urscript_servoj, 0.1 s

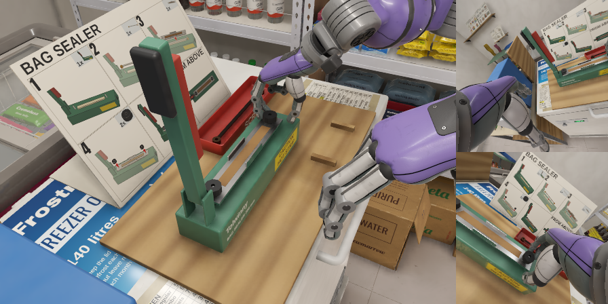R joints 128 57 -81 103 61 -84 64, 602 -272 104, 1 1 -100, 95 -33 1, 40, tips 16 22 124, 26 79 126, 6 74 125, -10 41 66. L joints 137 35 -56 111 78 -115 67, 483 106 273, 0 0 -100, -100 0 0, 96, tips 15 12 123, 21 -106 124, 4 -106 125, -13 -107 122. Torso joints 307. Camera 587 359 556, 14 -74 -66, -99 -13 -6
servoj([2.2263, 0.9945, -1.4099, 1.7932, 1.0650, -1.4718, 1.1138]) # right
rq_move(150) # right
set_thumb([0.016, 0.022, 0.124]) # right
set_index([0.026, 0.079, 0.126]) # right
set_middle([0.006, 0.074, 0.125]) # right
set_ring([-0.010, 0.041, 0.066]) # right
servoj([2.3972, 0.6154, -0.9755, 1.9396, 1.3586, -2.0016, 1.1777]) # left
rq_move(0) # left
set_thumb([0.015, 0.012, 0.123]) # left
set_index([0.021, -0.106, 0.124]) # left
set_middle([0.004, -0.106, 0.125]) # left
set_ring([-0.013, -0.107, 0.122]) # left
set_torso([0.307])

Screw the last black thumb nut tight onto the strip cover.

servoj([2.2121, 1.0183, -1.3937, 1.7627, 1.1155, -1.3966, 0.9443]) # right
rq_move(163) # right
set_index([0.024, 0.072, 0.126]) # right
set_middle([0.006, 0.071, 0.124]) # right
servoj([2.3936, 0.6204, -0.9754, 1.9380, 1.3568, -1.9979, 1.1715]) # left
